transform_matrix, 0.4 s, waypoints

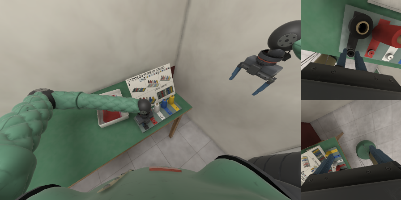R 443 -515 412, 0 0 -100, -95 -30 0, 110. L 479 -25 69, 0 0 -100, 43 -90 0, 24. Base. Head -8 50. Camera 136 -16 747, 63 -9 -77, -14 -99 0
right matrix: 0.300 -0.954 0.003 0.443 -0.954 -0.300 0.004 -0.515 -0.003 -0.004 -1.000 0.412; gripper: 0.110
left matrix: 0.904 0.427 -0.001 0.479 0.427 -0.904 0.002 -0.025 0.000 -0.002 -1.000 0.069; gripper: 0.024
base: 0.000 0.000 0.000
head: -0.141 0.872

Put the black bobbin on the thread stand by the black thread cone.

right matrix: 0.299 -0.954 0.003 0.443 -0.954 -0.299 0.004 -0.515 -0.003 -0.004 -1.000 0.412
left matrix: 0.905 0.426 -0.001 0.479 0.426 -0.905 0.001 -0.026 0.000 -0.002 -1.000 0.049; gripper: 0.018
